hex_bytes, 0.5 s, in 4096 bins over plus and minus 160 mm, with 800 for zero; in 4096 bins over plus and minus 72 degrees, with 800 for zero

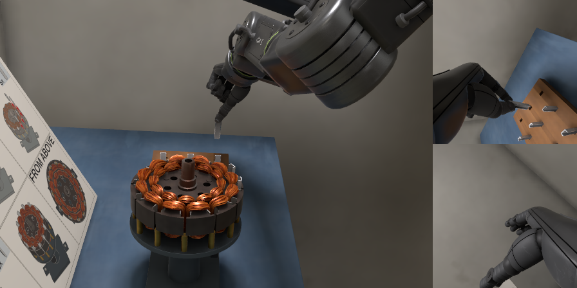R -156 183 998, -63 -12 -77, -77 -5 64, 81, tips 13 -10 103, 18 89 104, 3 90 105, -11 90 102, -24 88 86. L 33 449 973, -40 92 0, -6 -3 -100, 0, tips 12 -34 105, 14 -46 106, 6 -37 56, -8 -33 51, -18 -34 45. Base. Camera 572, 3 46 89, 100 -6 0

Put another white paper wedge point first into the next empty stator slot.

7FE7FC80A80080080000080080080080080080080080080080080080080080080070EE5E4D9865818982FF58008008008008008008007F37F58017FA7F3800800800800800800
